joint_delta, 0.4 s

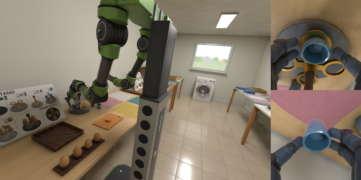R joints 7 17 85 -17 -63 -135, 654 -295 937, 16 16 -97, -71 70 0, 39, tips 0 -28 145, 12 29 146, -12 27 146. L joints -20 14 81 -16 -56 -142, 598 42 878, 2 -14 -99, 98 18 0, 58, tips 0 38 145, 12 -37 146, -12 -37 146. Torso joints 728. Base. Camera -336 763 1381, 42 -87 -26, -88 -46 11

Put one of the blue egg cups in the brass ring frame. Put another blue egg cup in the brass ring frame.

R500500500500500500485t500509498i500491498m500494499 L501498524505480491501t500501500i500499500m500499500 B500500500
